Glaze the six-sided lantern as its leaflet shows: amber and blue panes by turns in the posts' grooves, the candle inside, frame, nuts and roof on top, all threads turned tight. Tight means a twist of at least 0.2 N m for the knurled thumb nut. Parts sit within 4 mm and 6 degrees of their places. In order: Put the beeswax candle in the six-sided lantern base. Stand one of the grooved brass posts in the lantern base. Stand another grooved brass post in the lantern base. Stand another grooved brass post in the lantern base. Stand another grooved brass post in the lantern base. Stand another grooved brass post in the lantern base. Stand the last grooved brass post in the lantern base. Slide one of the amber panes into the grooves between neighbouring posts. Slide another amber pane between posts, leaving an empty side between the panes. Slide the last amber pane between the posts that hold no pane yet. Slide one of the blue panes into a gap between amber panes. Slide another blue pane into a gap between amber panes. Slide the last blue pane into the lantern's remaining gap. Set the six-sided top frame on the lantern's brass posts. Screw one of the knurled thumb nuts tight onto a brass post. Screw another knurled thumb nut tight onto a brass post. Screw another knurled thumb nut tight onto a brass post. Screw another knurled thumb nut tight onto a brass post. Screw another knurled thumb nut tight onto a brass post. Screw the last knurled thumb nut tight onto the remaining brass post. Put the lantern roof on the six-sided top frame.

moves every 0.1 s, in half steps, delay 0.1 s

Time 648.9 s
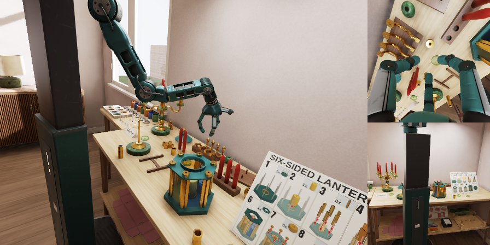C519 R540585484500600500426500433043t500470652i526515653m474515653e463537464

R455506613500482500500
R456506615500482500500
R456506615502482501500
R456506615502482501500
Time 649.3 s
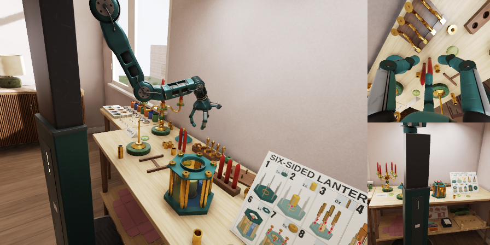C519 R531586509500600499436500423044t500470652i526515653m474515653e458539472

R456506615500482500500
R455508613501482498500
R455508613503482500500
R457512610502482501500
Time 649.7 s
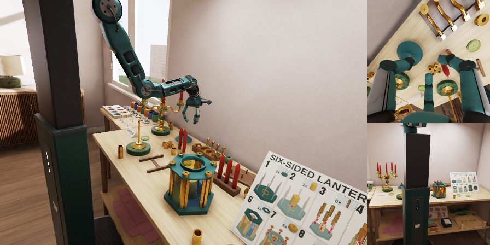C519 R521588533500600499447500415044t500470652i526515653m474515653e457537482

R461518600502484501500
R473526569503488500500
R486530538501492498500
R494520513
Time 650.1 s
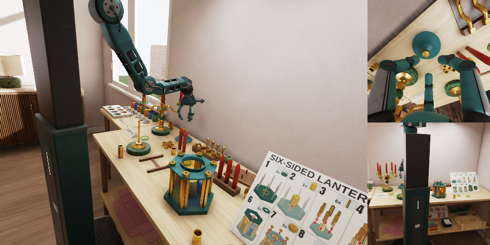C519 R515593549500600499455499411044t500470652i526515653m474515653e458534489

hold
R498500499502500501500
R500500500
hold
